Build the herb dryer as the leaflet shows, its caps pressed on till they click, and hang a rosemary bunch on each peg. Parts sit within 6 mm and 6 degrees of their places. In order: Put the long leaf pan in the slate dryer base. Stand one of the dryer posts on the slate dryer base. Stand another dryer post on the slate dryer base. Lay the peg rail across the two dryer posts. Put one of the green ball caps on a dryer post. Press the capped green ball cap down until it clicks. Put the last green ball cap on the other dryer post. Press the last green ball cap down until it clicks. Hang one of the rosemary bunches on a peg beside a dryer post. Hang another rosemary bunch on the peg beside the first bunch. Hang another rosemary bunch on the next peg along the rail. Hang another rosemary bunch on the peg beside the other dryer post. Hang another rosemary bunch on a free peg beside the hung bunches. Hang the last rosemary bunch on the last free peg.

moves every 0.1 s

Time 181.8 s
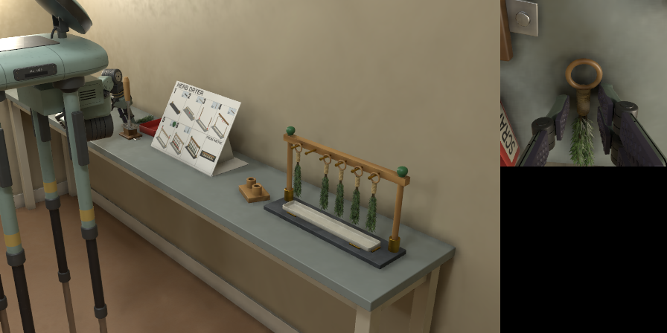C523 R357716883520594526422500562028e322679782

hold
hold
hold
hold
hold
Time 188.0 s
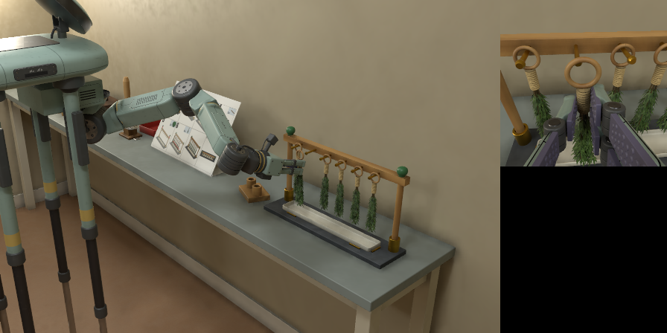C523 R534670646576532556559500419013e451630691

hold
hold
R501501501
hold
R501501501
hold
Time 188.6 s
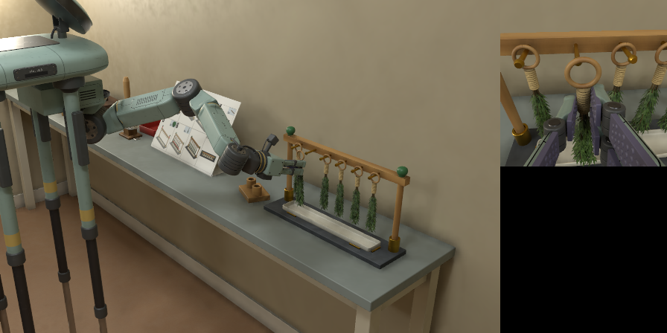C523 R535670646576532556559500419013e451630692

hold
hold
R507501507
R513501515500500501500
R516501518
R514500515
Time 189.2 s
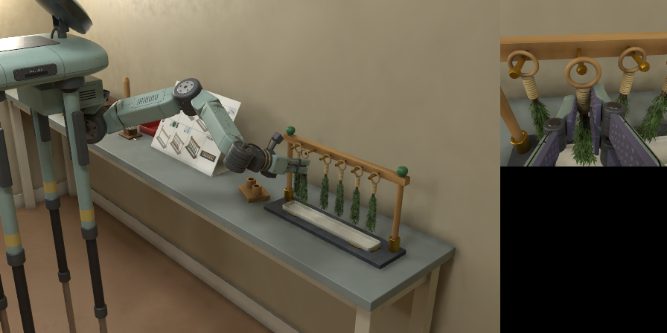C523 R539671651576533556559501420013e451630695

R514500512
R513501511
R510504509
R505506505
R502505502
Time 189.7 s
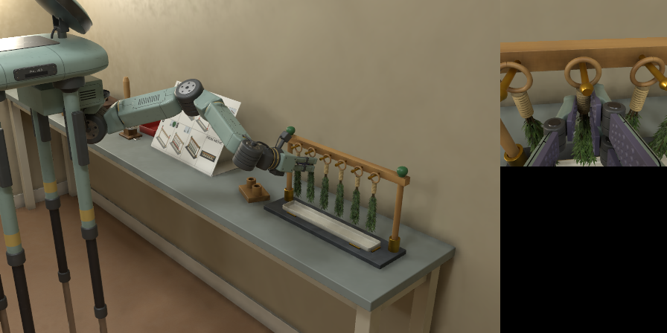C523 R544672656576533556559501420013e452632697

hold
hold
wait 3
R499499499
hold
hold
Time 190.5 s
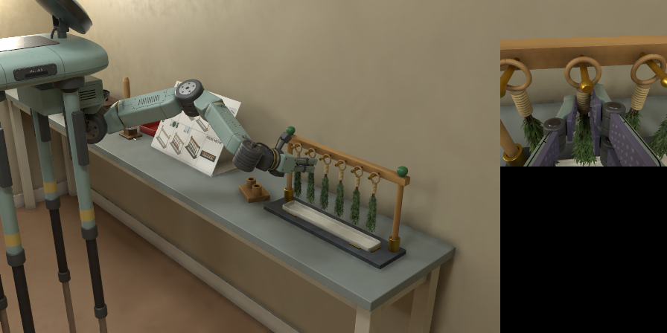C523 R544672656576533556559501419013e452632697

hold
R500500500500500500517
hold
hold
hold
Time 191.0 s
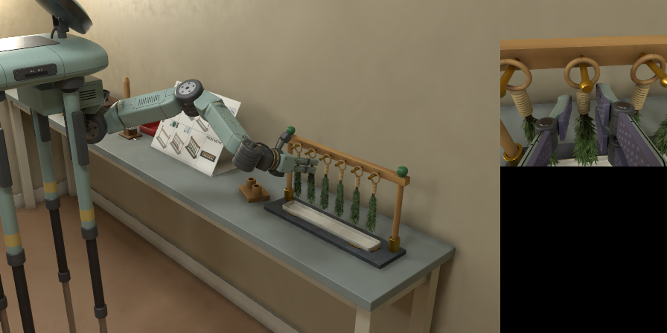C523 R544672656576533556559501419029e452632697

hold
hold
R499500499
R492500492
R483500485
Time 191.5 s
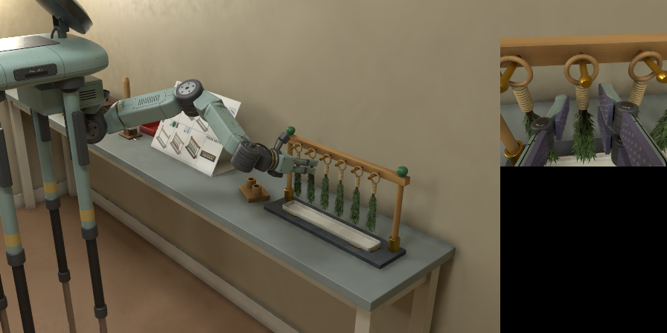C523 R542672654576533556559500419030e452632696

R476500479
R475501478500500500511
R473503476
R472505475500499500520
R472506476e496500482
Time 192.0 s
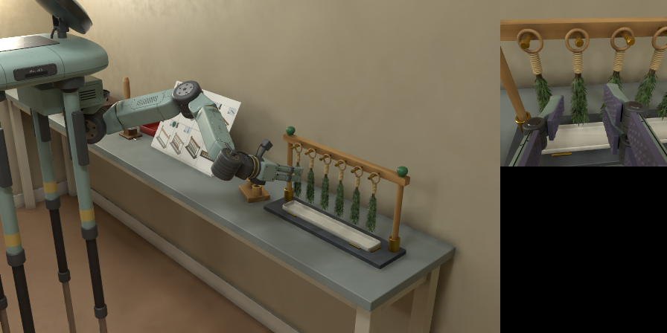C523 R528674641576533556559500419046e451632690

R476505479
R486502488
hold
hold
hold
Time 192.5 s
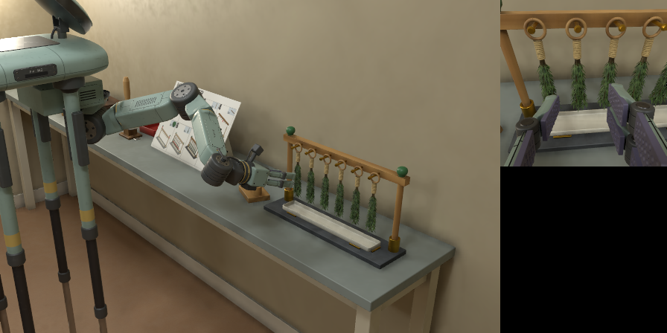C523 R523675637576533556560500420050e450632686

hold
hold
hold
hold
hold
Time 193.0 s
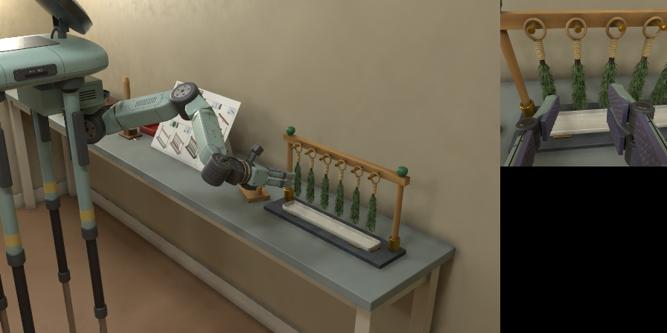C523 R523675637576533556560500420050e450632686

done
